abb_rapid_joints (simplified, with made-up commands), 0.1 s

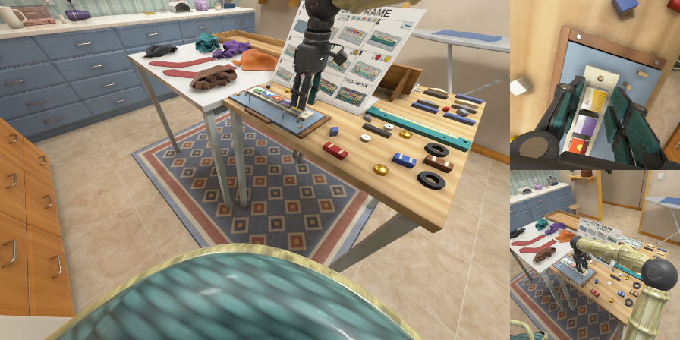R joints 136 15 62 95 -46 -78 -2, 658 91 884, 0 0 -100, -91 41 0, 39. Torso joints 286. Base. Camera 110 30 1136, 62 25 -74, 38 -92 0
MoveAbsJ [135.7,14.8,62.5,95.2,-45.5,-77.7,-1.8], v10, fine, tool0;
g_MoveTo 39.0;
Set_torso [286.5];
Set_base [0.0,0.0,0.0];

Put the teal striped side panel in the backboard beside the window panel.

MoveAbsJ [137.0,17.6,61.6,96.1,-45.4,-78.8,-3.6], v200, fine, tool0;
g_MoveTo 63.0;
